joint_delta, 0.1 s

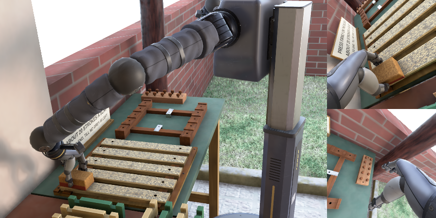R joints 45 70 -36 144 56 -91 61, 409 -253 285, 0 0 -100, 100 0 0, 96, tips 15 -12 123, 21 106 124, 4 106 125, -13 107 122, -28 104 102. L joints 58 77 -97 58 147 -66 -119, 389 558 40, 1 0 -100, -28 96 0, 48, tips 12 -14 124, 24 -77 125, 7 -78 125, -10 -43 56, -22 -42 51. Torso joints 774. Base. Camera -424 1211 691, 52 -76 -39, -83 -55 -5

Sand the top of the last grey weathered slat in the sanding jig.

R504495499500499494500500 L438604497665516585476485t507455485i498522495m499522493r500501500l501500500 B500500500
